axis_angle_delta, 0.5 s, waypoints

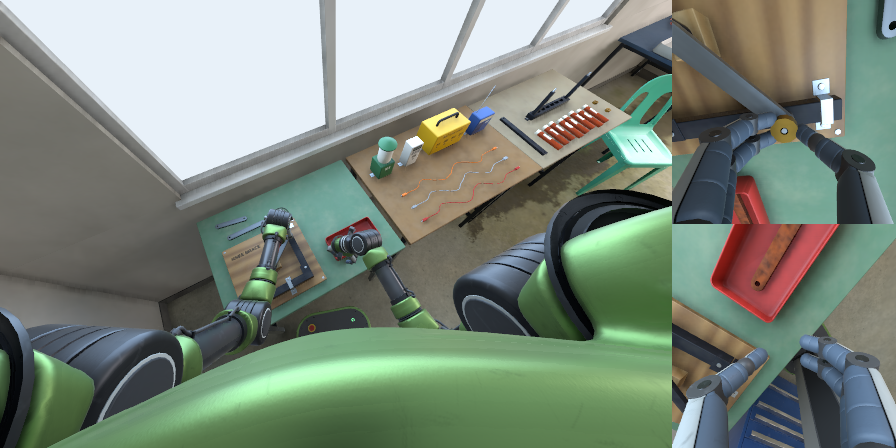R 363 -88 959, 0 0 -100, -50 -87 0, 35, tips 0 -27 145, 12 25 146, -12 25 146. L 541 129 896, -5 0 -100, 100 7 -5, 18, tips 0 20 144, 12 -17 146, -12 -14 146. Base. Camera 95 -12 1827, 43 -8 -90, -18 -98 0

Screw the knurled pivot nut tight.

right position: 0.1 0.0 0.0; rotation: 0.01 0.77 -0.64 0.7; gripper: 3.5; thumb: 0.0 0.0 0.0; index: 0.0 -0.1 0.0; middle: 0.0 -0.1 0.0
left position: -0.2 0.0 0.2; rotation: -0.01 0.00 1.00 8.2; gripper: 2.1; thumb: 0.0 0.2 0.0; index: 0.0 -0.2 0.0; middle: 0.0 -0.2 0.0
base: 0.0 0.1 0.0
